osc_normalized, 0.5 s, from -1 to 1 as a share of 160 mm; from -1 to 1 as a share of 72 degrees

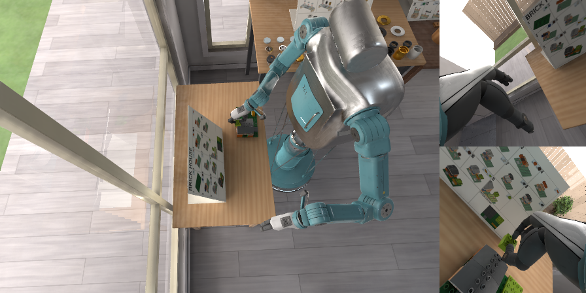R 392 -120 138, 1 0 -100, 99 -10 1, 7, tips 18 31 107, 18 62 108, 7 44 63. L 400 439 282, 0 0 -100, -100 0 0, 96, tips 15 12 123, 21 -106 124, 4 -106 125. Base. Camera 621 463 1332, -8 -37 -93, -97 26 -2

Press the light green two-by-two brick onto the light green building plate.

[-0.325, -0.591, -0.175, 0.005, 0.001, -0.050, 1.00, 0.000, 0.000, 0.000, 0.000, 0.000, 0.000, 0.000, 0.000, 0.000, 0.000, 0.000, 0.000, 0.000, 0.000, 0.000, -1.00, 0.000, 0.000, 0.000, 0.000, 0.000, 0.000, 0.000, 0.000, 0.000, 0.000, 0.000, 0.000]
